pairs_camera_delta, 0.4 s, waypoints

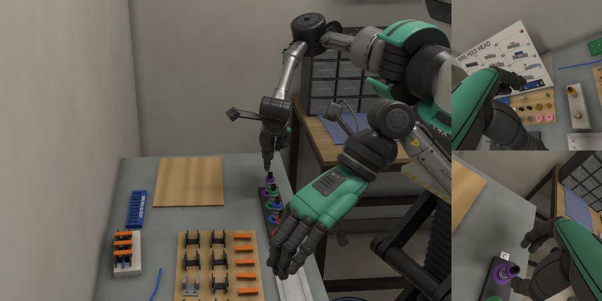R 110 26 1473, 0 88 47, 10 -47 88, 45, tips 15 17 124, 24 77 125, 6 78 125, -10 42 62, -22 40 56. L 121 145 810, 0 88 47, 90 -21 39, 96, tips 15 12 123, 21 -106 124, 4 -106 125, -13 -107 122, -28 -104 102. Base. Camera 827, 0 -89 -47

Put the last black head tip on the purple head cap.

R: position x=-28 y=-45 z=-13 rotation rx=-0.1 ry=+0.0 rz=+0.0 grip=+15 thumb thumb_x=+0 thumb_y=-8 thumb_z=+0 index index_x=+0 index_y=+7 index_z=+0 middle middle_x=+0 middle_y=+7 middle_z=+0 ring ring_x=+0 ring_y=+0 ring_z=+2 little little_x=+0 little_y=+0 little_z=+3 | L: position x=+0 y=+0 z=+0 | base forward=+0 left=+0 turn_left=+0.0
